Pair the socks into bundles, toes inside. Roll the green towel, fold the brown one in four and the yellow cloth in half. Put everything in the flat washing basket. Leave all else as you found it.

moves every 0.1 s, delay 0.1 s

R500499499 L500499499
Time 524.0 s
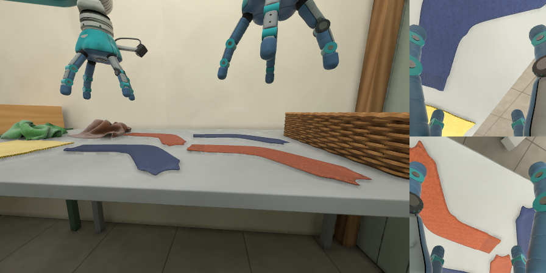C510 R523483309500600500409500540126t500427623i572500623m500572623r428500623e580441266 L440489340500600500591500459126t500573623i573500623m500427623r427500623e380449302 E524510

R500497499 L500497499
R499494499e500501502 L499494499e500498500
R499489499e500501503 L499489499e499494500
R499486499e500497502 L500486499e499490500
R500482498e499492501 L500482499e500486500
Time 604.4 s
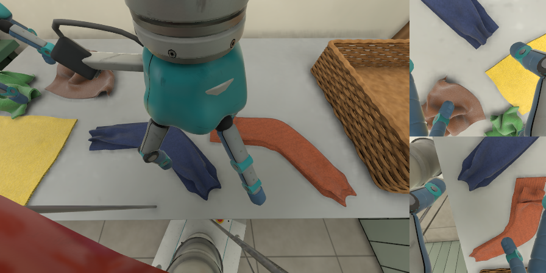C560 R497543275500600500576500565090t500448623i595500610m500551623r403500608e569499271 L424543306500600500509500400090t500552623i595500610m500449623r408500612e359465283 E520560

hold
R501499500t500501500 Lt500499500m500501500
R508497503500497500500 L505501499500506500500t500496500i501500499m500505500r496500497
R519495507500493500500t500501500m500499500 L512504500500513500500t500499500m500501500r496500496
R526494510500490500500t500504500i501500499m500495500r501500501 L517505500500518500500t500498500m500503500
R527493511500489500500t500500499m500499500r501500500 L518506500500519500500t500501500m500501500
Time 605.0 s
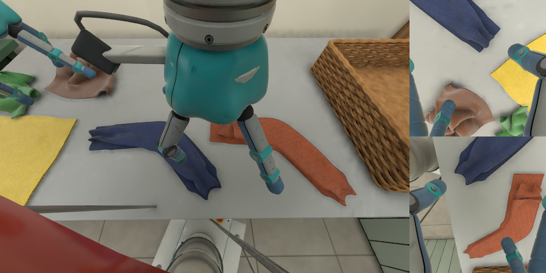C560 R502542277500600500572500570088t500449623i595500610m500551623r403500608e573498271 L427545306500600500496500400085t500550623i594500610m500451623r406500610e360469285 E520560

R526493510500489500500t500502500m500496500 L517506499500519500500t500499500m500503500
R525494510500489500500t500499500m500499500 L517506498500518500500t500501500i502500498m500501500
R525494510500489500500t500501501m500497500 L518506498500518500500t500499500m500503500
R525494509500489499500t500499500m500500499r497500497 L518506498501519500500t500494500i501500499m500508499r501500501
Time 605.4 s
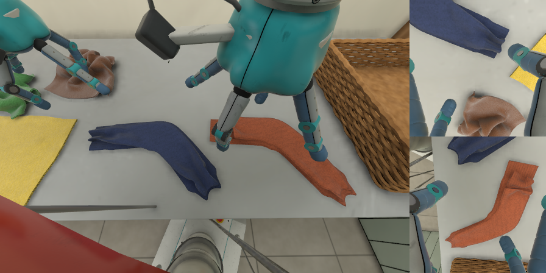C560 R515540282500600500557500582083t500451623i595500610m500547623r408500612e586493270 L435548306500600500465500406083t500550623i594500610m500453623r404500608e366481291 E520560

R525494509500490499500t500502500m500496500 L518506497500519500500t500496500i502500498m500501500r499500500
R524494508500490500500t500500499m500500499 L518506497500519500500t500495500i502500498m500506500r500500501
R524494507500489500500t500502500m500497500 L518506497500518500500t500499500i503500497m500498500r499500500
R525494507500489500500m500501500 L518507496500518500500t500499500m500499500
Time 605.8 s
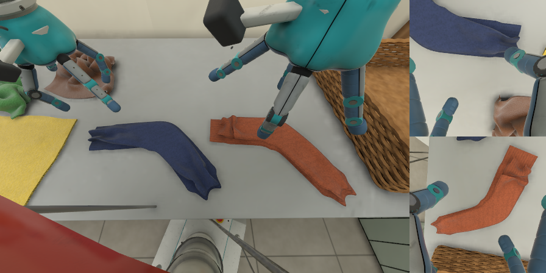C560 R525538286500600500543500590080t500452623i595500610m500545623r408500612e595489268 L443551305500600500440500420073t500544623i594500611m500458623r403500608e372489296 E520560

R524494506500490500500t500503500i502500498 L518507496500519500500
R523495505500490500500t500501500m500500501 L518507496500519500500t500498500i502500498m500501500
R523495505500489500500t500502500i501500499m500495500 L519507497500518500500t500497500m500506500r501500501
R523495504500489500500t500501500i502500498m500499500 L519506496500518500500t500499500m500501500r501500500
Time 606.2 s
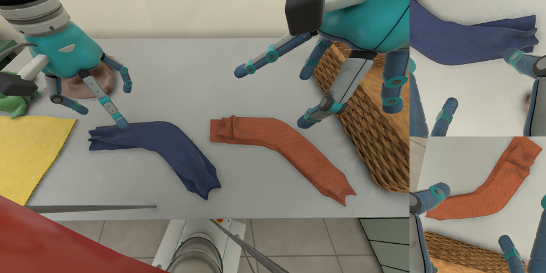C560 R536536289500600500528500596078t500454623i594500610m500545623r408500612e604486264 L451555304500600500420500440072t500543623i593500611m500458623r404500608e379495300 E520560

R522495502500489499500t500503500i502500498m500496500 L519506496500519500500t500499500i503500497m500501500r501500500
R521495501500490499500t500502500m500501500 L519507496500519500500t500498500r499500499
R522495501500490500500i503500497m500501500 L520507494500518501500t500497500i503500497m500505500r499500500
R523495501500490500500t500501500i502500498m500499500 L521507492501518501500t500499500m500501500r499500500
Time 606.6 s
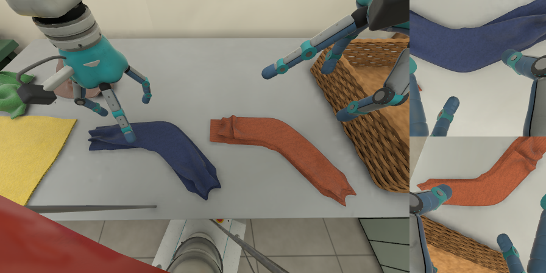C560 R544534290500600500515500599073t500456623i594500610m500543623r408500612e609483261 L459558302500600500408500461069t500541623i593500611m500459623r404500608e386499303 E520560

R524495500500490500500t500501500i503500497m500499500 L523506490501518501500t500497500m500504500
R524496499500490500500t500502500i502500498m500498500 L525506487500518501500t500498500m500501500
R524496499499490500500t500503500i502500498m500496500 L526507484500518501500t500497499i503500497m500505499
R525495500499490500500t500501500m500499500 L528507481500518501500t500498500i504500497m500501500
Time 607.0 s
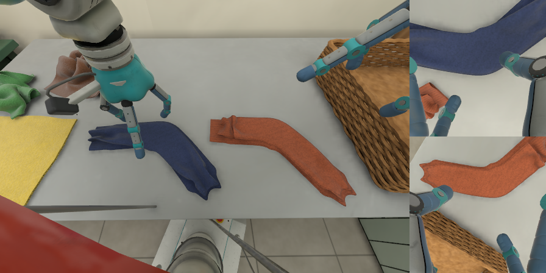C560 R554533290500600500499500600071t500458623i594500611m500542623r408500612e617480255 L469562298498600501401498488063t500539623i593500612m500462623r404500608e397504307 E520560

R525495500500490500500t500501500i503500497 L528507479500518501500
R525495500500490500500t500501500i503500497m500499500 L528507478500518501500m500500501
R524495500500489500500t500503499i502500498m500495499r497500497 L528507478501518501500t500498500i501500499m500505500
R524496500500489499500t500501500i503500498m500499500r496500497 L527507478500518501500t500499500i501500499m500502500
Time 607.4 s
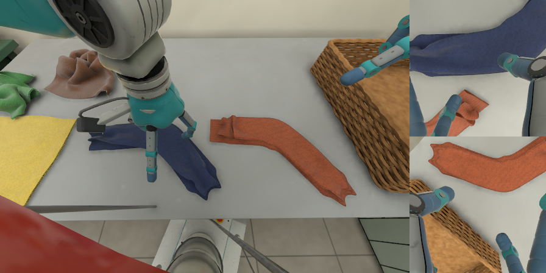C560 R567531291500600500481500598067t500460623i593500611m500540623r408500612e625476247 L483566288497600502402496519059t500537623i596500609m500464623r404500609e416511310 E520560

R522496500500490499500t500503500m500496500 L526507478500518501500t500497500i499500500m500505499
R521496500500490500500t500501500m500500501 L525508478500518501500t500499500i500500499m500501500
R519496499500490500500t500501500r497500497 L523508479500518501500t500498500m500499500
R517497499500490500500t500501500m500499500 L520508481500518501500m500499500
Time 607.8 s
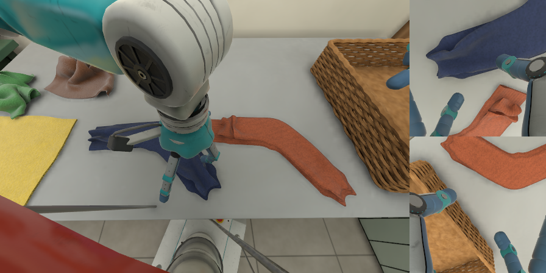C560 R575530291500600500468500595063t500462623i596500609m500538623r406500610e628474243 L492569280496600503409495541054t500535623i595500609m500467623r404500609e428513309 E520560

R514497500500490500500m500499500 L517508484500518501500t500497499i501500500m500504499
R511497500500490500500 L514508486500518501500t500499500m500501500
R508497500500490500500t500502500m500495499r498500498 L510508490500518501500t500498500m500503500
R505498499500490500500t500501501m500499500 L507509493501518501500t500501501m500500501
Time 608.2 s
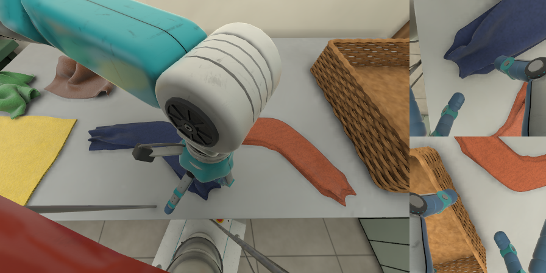C560 R581529291500600500452500588060t500463623i596500609m500536623r407500611e631471238 L500574273495600505426493567051t500533623i597500608m500468623r404500609e441514308 E520560

R503498499500493500500 L504510496500513500500t500498500m500503500
Rr498500498 L501510498t500499500m500499500
Rm500501500 L499510500500501500500t500499500m500499500
R499499500 L499511499
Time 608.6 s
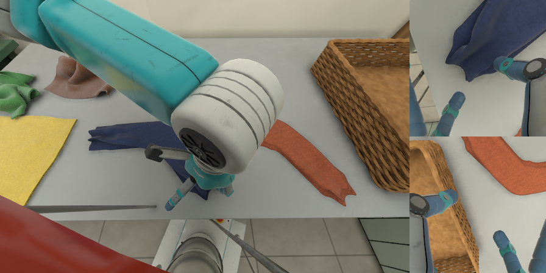C560 R582529291500600500447500585059t500463624i596500609m500536623r408500612e631471238 L501578272495600505435493575049t500532623i596500609m500469623r404500609e443514307 E520560

Rr498500498 L500512499
Rr496500496 L500512499
L499513500
L499513500
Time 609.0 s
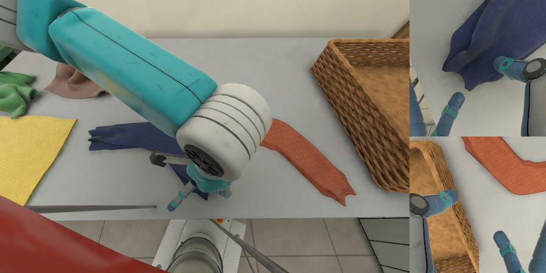C560 R582529292500600500447500585060t500463624i596500609m500536623r408500612e631471238 L501585272495600505435493575050t500532623i596500609m500468623r404500609e442517305 E520560

L500513500
L500513499
L499509499
hold
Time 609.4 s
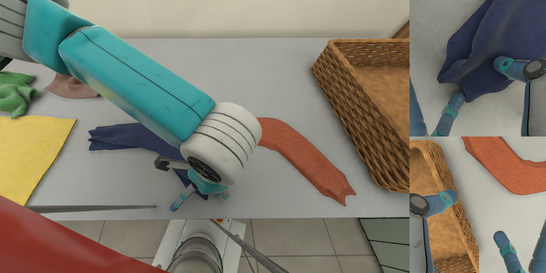C560 R582529292500600500447500585060t500463624i596500609m500536623r408500612e631471238 L501590272495600505434493575050t500532623i596500609m500469623r404500609e442518303 E520560

L500500500
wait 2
L499500500
L499501501499500499500t500498500m500500501
Lt500496499m500505499
L498501502501500501500t500491497i498500502m500512496r502500502
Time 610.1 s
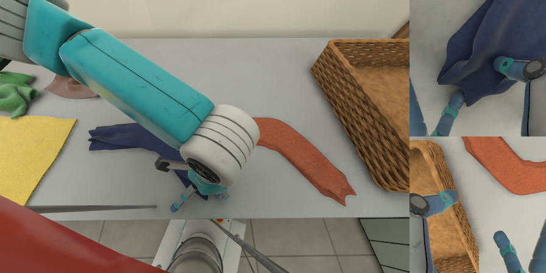C560 R582529292500600500447500585060t500463624i596500609m500536623r408500612e631471238 L501590272496600504435495575048t500531623i596500609m500469623r404500609e441518303 E520560

L497501502t500484494i496500504m500523491r505500504
L498499502502500501500t500479491i494500505m500528486r507500505
L498498502502500501500t500482492i494500505m500524488r506500504
L498498501502500501500t500490496i495500504m500513495r505500504
